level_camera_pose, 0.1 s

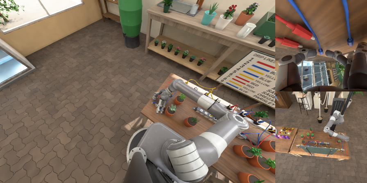R 170 847 351, -56 80 -24, 17 -17 -97, 25, tips 0 -25 157, 30 119 162, 0 23 160, -30 124 157. Base. Head 35 61. Camera 858, 0 87 49, 100 0 0
R542712338444580476517483403025t500500500i500500500m500500500r500500500 B500500500 E500500

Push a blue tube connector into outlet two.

R542712338445580476517483403025i500506494m500499500
